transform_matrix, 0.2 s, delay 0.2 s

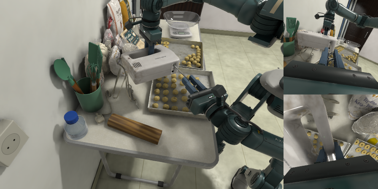R 313 -538 914, 1 0 -100, -35 -94 0, 23. L 359 -303 944, -35 -94 0, -94 35 1, 18. Camera 771 -107 1323, -48 -49 -73, -73 69 1
right matrix: 0.937 -0.348 0.008 0.313 -0.348 -0.937 0.002 -0.538 0.006 -0.005 -1.000 0.914; gripper: 0.023
left matrix: 0.008 -0.938 -0.347 0.359 -0.005 0.347 -0.938 -0.303 1.000 0.009 -0.002 0.944; gripper: 0.018

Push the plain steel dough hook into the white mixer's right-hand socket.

right matrix: 0.932 -0.362 0.022 0.314 -0.362 -0.932 0.026 -0.537 0.011 -0.032 -0.999 0.918; gripper: 0.000
left matrix: 0.005 -0.933 -0.359 0.356 -0.010 0.359 -0.933 -0.302 1.000 0.008 -0.008 0.943; gripper: 0.000
